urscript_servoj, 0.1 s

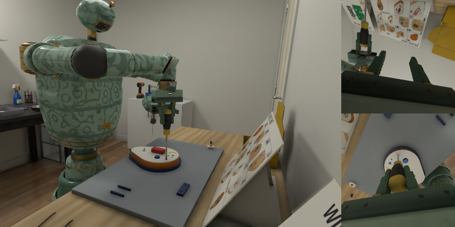R joints 96 16 -88 94 123 -112 -26, 477 -28 974, 3 -1 -100, -64 -77 -2, 29. L joints 77 69 -125 141 -44 -69 -45, 406 171 968, 87 -49 -5, 49 87 0, 56. Torso joints 305. Base. Camera 795 -705 1150, -40 90 -19, 91 42 4
servoj([1.6828, 0.2866, -1.5293, 1.6413, 2.1465, -1.9568, -0.4533]) # right
rq_move(188) # right
servoj([1.3356, 1.2044, -2.1736, 2.4624, -0.7716, -1.2070, -0.7829]) # left
rq_move(124) # left
set_torso([0.305])
set_base([0.000, 0.000, 0.0000])

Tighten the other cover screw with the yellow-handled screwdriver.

servoj([1.7513, 0.2766, -1.6254, 1.6256, 2.1823, -1.8634, 0.0126]) # right
rq_move(211) # right
servoj([1.3341, 1.2029, -2.1739, 2.4593, -0.7731, -1.2068, -0.7806]) # left
set_base([0.000, 0.000, -0.0004])
